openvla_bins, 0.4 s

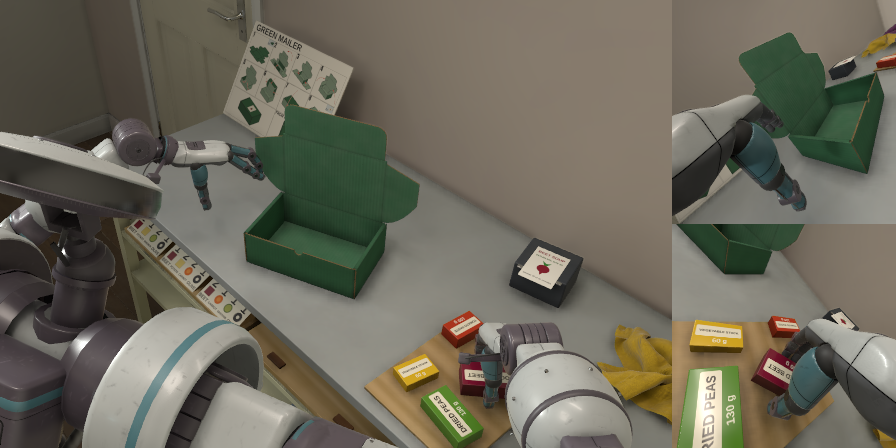R 289 293 1269, -2 78 63, 9 -63 77, 81, tips 21 7 154, 30 109 155, 6 109 155. L -242 -84 1550, 36 62 70, -85 52 -2, 119, tips 21 14 152, 29 -128 154, 6 -130 154. Base. Camera 1059, 2 -77 -63

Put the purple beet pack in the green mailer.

128 129 129 128 128 128 157 128 131 128 128 125 128 128 124 128 128 128 128 128 128 128 255 128 128 128 128 128 128 128 128 128 128 128 128
